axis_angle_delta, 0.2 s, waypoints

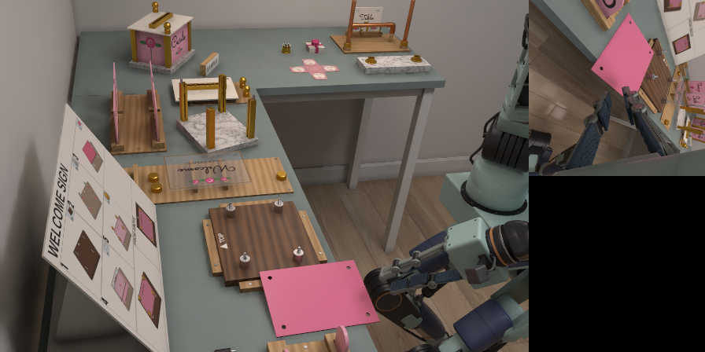R 400 261 64, 62 -40 -68, 59 -34 74, 24. Base. Camera 823 893 761, -21 -80 -57, -97 21 6

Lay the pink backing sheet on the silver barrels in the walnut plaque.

position: 0.3 0.1 -1.1; rotation: -0.82 -0.57 0.00 9.7
base: 0.0 0.0 0.0
